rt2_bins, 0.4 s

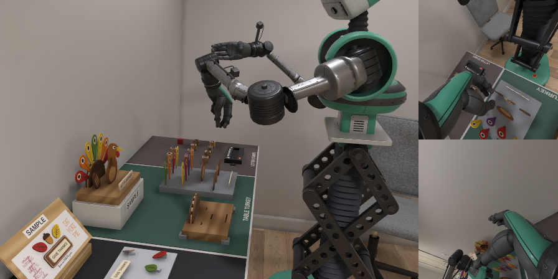R 471 -200 458, 16 99 -1, 99 -16 -5, 96, tips 15 -12 123, 21 106 124, 4 106 125, -13 107 122, -28 104 102. L 430 82 221, 2 27 -96, 40 88 25, 14, tips 15 -33 124, 24 -61 125, 6 -61 125, -10 -40 66, -21 -39 60. Base. Camera 202 1407 589, 19 -93 -30, -98 -21 5

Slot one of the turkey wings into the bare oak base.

0 128 128 128 128 128 128 0 128 128 128 128 128 128 128 128 128 128 128 128 128 128 128 125 155 106 117 143 35 218 128 128 128 128 128 128 128 128 128 128 128 128 128 128 128 128 128 128
